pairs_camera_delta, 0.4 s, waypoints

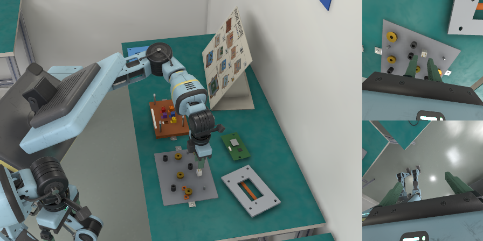R -291 274 1135, 0 72 70, -29 67 -68, 110. L 66 151 1652, -1 71 70, 31 67 -67, 26. Base. Camera 1337, 0 -72 -70

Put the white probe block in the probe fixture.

R: position x=+0 y=+0 z=+0 rotation rx=+0.1 ry=+0.0 rz=+0.0 | L: position x=+2 y=+38 z=+31 rotation rx=-0.3 ry=+0.7 rz=+0.2 | base forward=+0 left=+0 turn_left=+0.0
